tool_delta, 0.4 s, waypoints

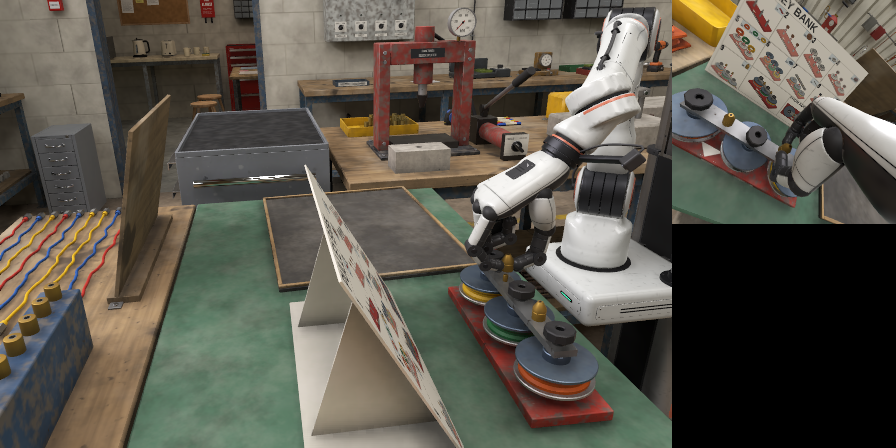R 266 396 762, 0 100 0, -99 0 -11, 3, tips 27 50 154, 26 83 155, 9 64 89, -15 61 79, -31 59 72. Base. Camera 501, -1 37 93, 100 3 0

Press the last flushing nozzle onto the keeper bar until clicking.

R499499511501500499498t501516493i503484491m500500501r500500500l501499501 B500500500
